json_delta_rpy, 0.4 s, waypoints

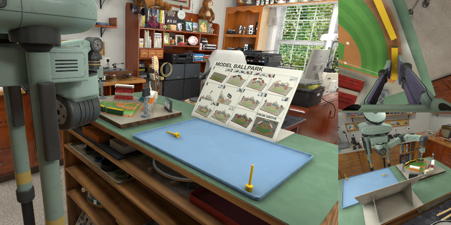R 509 431 69, 0 0 -100, -90 43 0, 13. Base. Camera -66 -699 349, 67 69 -27, 73 -68 5

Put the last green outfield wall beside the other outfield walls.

{"arm": {"position": {"x": -1.4, "y": 0.1, "z": -10.2}, "grip": 0.06}, "base": {"forward": 0.0, "left": -0.1, "turn_left": 0.0}}
